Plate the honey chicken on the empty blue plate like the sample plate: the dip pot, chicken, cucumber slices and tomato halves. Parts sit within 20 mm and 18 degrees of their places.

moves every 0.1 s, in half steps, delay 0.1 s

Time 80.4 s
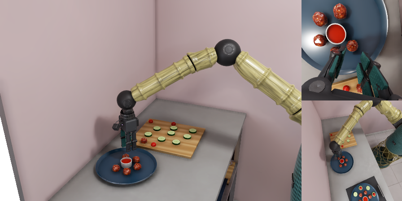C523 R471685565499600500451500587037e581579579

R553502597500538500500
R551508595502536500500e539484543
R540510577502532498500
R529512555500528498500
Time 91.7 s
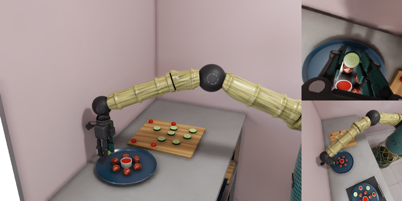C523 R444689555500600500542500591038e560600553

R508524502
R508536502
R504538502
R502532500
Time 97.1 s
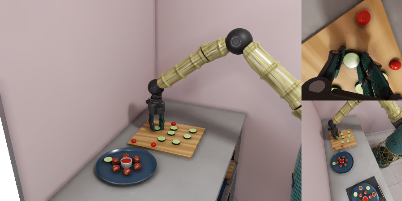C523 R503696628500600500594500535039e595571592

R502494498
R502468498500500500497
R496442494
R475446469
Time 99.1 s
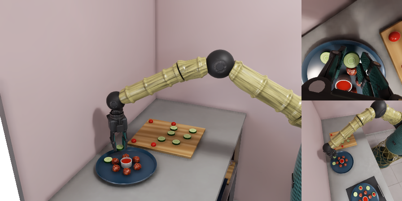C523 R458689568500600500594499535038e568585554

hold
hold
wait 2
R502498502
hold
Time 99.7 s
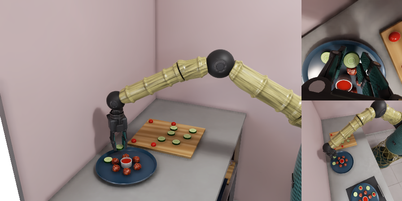C523 R458688568500600500594500535038e568585554

hold
hold
R502516496e498506508
R502534494
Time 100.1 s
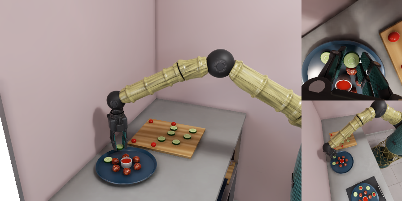C523 R458689569500600500594500535038e568585554

R502542494
R502536496
R502524498
R500514500
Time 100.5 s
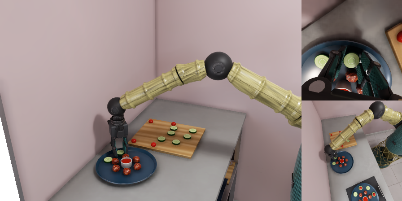C523 R458697568500600500594500535038e566588555

R500506500
hold
hold
R500500500500500500507
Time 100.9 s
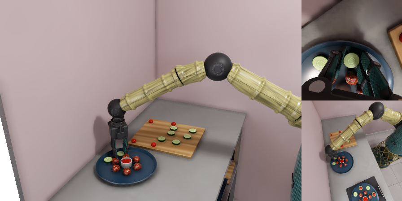C523 R458698568500600500594500535038e566589555

hold
hold
hold
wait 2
R500468500
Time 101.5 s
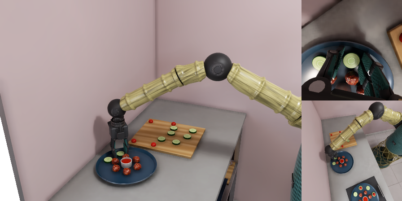C523 R458698568500600500594500535045e566589555

R504440502
R532440517
R561464536
R579480550
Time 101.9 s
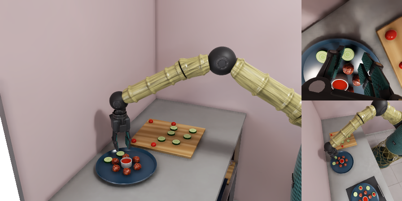C523 R463688570500600501594500535045e570582555

R587486554
R589488554
R590492556e559448544
R590496556
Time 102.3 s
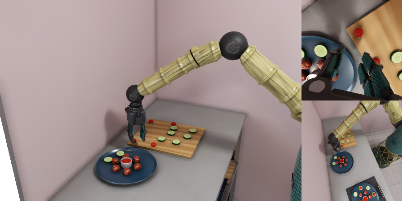C523 R480685582499600500594500535045e581569562

R590498556
R591500554
R587504552
R571510542
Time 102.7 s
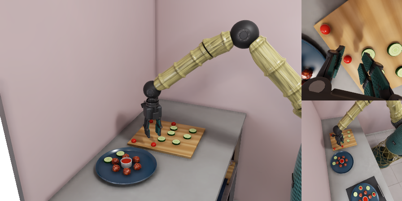C523 R500686594499600500594500535045e594559571

R549512529
R524508515
R508502506
hold
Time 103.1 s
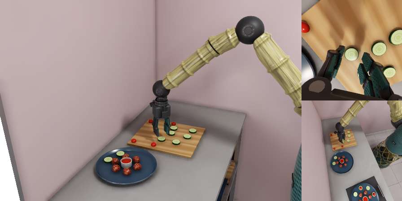C523 R509687600500600500594500535045e600556575

hold
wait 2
R498498498
hold
R500500498
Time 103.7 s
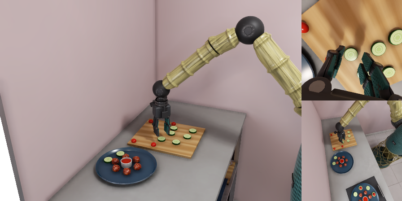C523 R509687600500600500594500535045e600556575

hold
hold
hold
R500514498500500500506
R500530498
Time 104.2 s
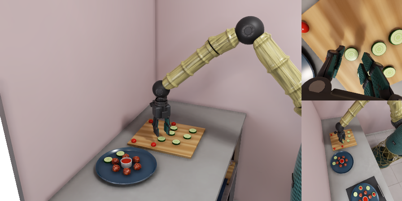C523 R509688600500600501594500535045e600556575

R500538500
R498532500
R500522500
R500514500
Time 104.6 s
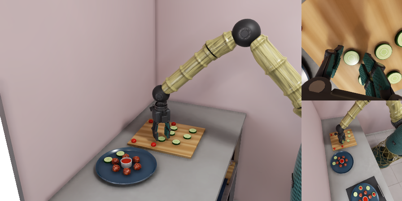C523 R509694600500600500594500535051e597559576

hold
hold
hold
R500500498
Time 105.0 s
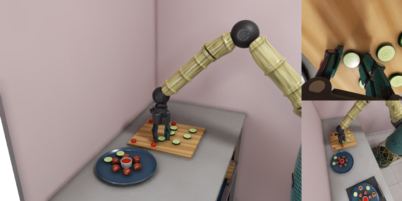C523 R509696600500600500594500535051e596560576

R500500498500500500485
hold
hold
hold
R500494500
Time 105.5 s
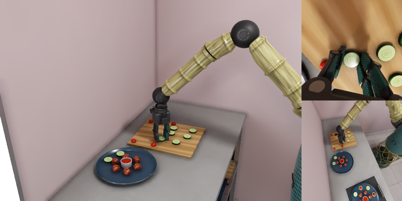C523 R509696600500600500594500535038e596560576

R500468500e518488506
R498444494e526476501
R487448466e513478476
R472468433e491486456
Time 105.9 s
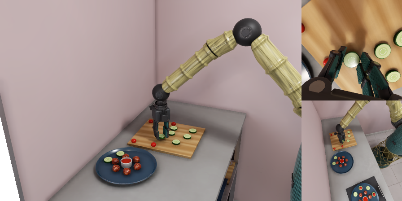C523 R508690599500600500594500535038e599557576

R460486409e477494445
R461490403e474496441
R461492403e472500439
R459494401
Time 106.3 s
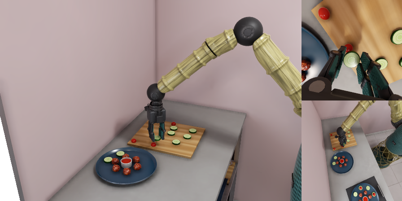C523 R502686582500600501594500535038e596555565

R459498399
R459498401
R459498401
R459502401
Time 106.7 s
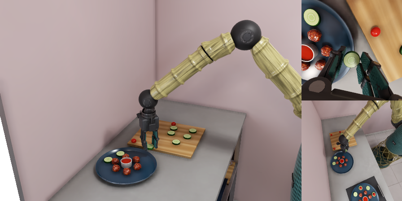C523 R493685561500600501594499535038e589556551

R461504401e473518449
R461504401
R459506403
R461510405
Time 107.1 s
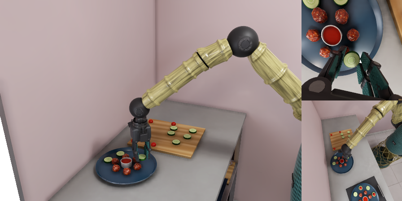C523 R484685539500600501594499535038e583560539

R468514421
R478512443
R489506474
hold
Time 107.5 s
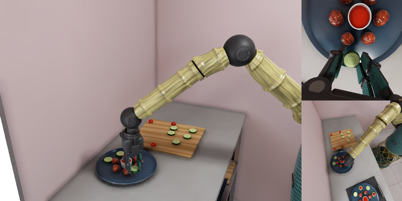C523 R478688522501600501594499535038e578565528

hold
hold
hold
hold
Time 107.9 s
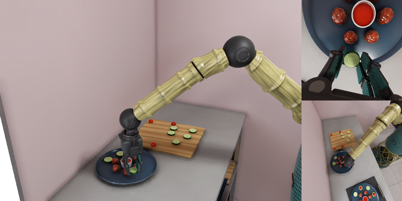C523 R477688522500600500594500535038e578566528

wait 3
R498516502
R496532502
R496542502
R498536500
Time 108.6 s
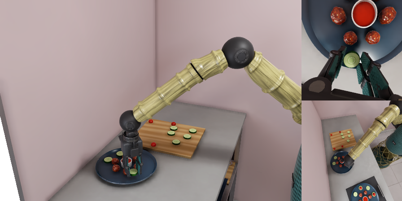C523 R477692522500600500594500535038e576568528

R502524500
R502514498
R500506498
hold
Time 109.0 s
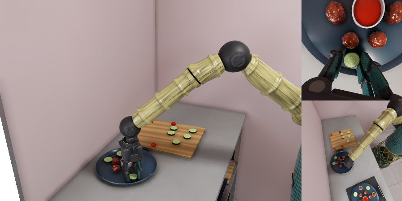C523 R477698522500600500594500535038e574570528

R500500500
hold
R500500500500500500507
hold
hold
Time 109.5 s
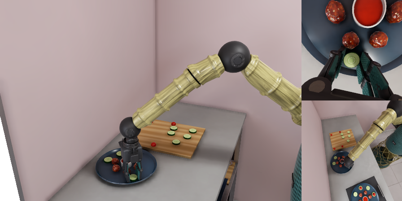C523 R477698522500600500594500535039e574571528

hold
hold
hold
R500468500
R504440504
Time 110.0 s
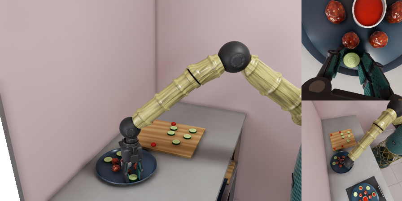C523 R477698522500600500594500535045e574571528

R523442531e535458525
R546468559
R558482580
R564486586
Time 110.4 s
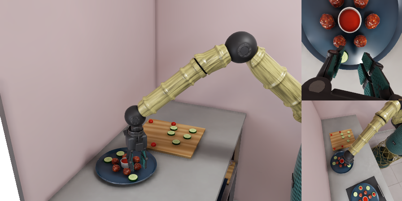C523 R483688531500600500594500535045e581563532

R566488586
R566492588
R566494590e544470561
R566494588
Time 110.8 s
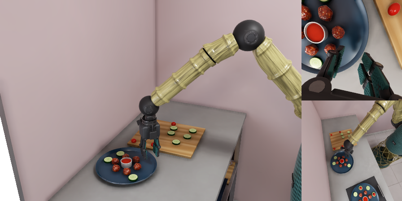C523 R497686549500600500594500535045e590554543

R566496588
R566498586
R566500588
R566502588
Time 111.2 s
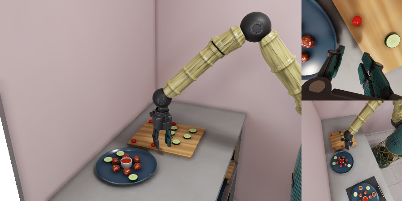C523 R512685571500600500594500535045e602548558

R566506588
R562508584500500500500e540492559
R550510567e533498551
R537510549
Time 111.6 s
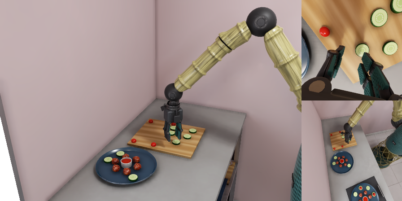C523 R524686587499600500594501535045e609546568

R517506524
hold
hold
R500500500
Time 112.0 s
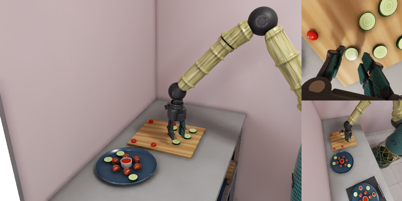C523 R527688592500600500594501535045e611546572

R500502500500500500506
R500514500
R500528500
R500536500
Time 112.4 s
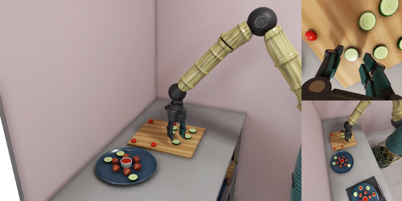C523 R527690592499600500594501535051e611547572

R500534500
R500524500
R500514500
hold
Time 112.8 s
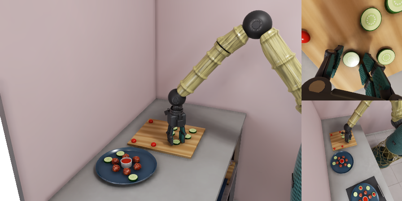C523 R527696592500600500594500535051e606550573

hold
hold
R500500498500500498485
hold
R500500500500500500500
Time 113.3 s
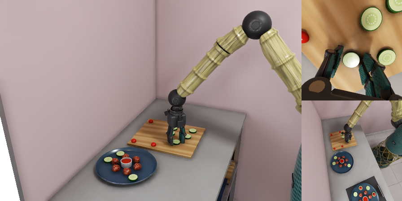C523 R527697592500600500594500535051e606550573

hold
R500482500
R500452498
R490442484500494500500
